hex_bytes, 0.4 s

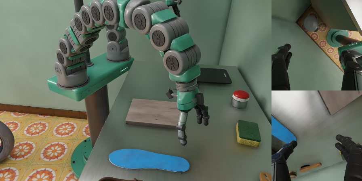R 182 449 518, 23 96 -14, 68 -5 73, 100, tips 0 -60 146, 12 57 147, -12 57 147. L 226 303 1459, 0 100 0, -81 0 -59, 126, tips 0 75 145, 12 -74 147, -12 -74 147. Camera 1421, 0 50 86, 100 1 0

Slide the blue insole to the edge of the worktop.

5C575297D80474F9473DE8007EB8048007F78008007F67FF800800800800800800000800800800800800800800800800
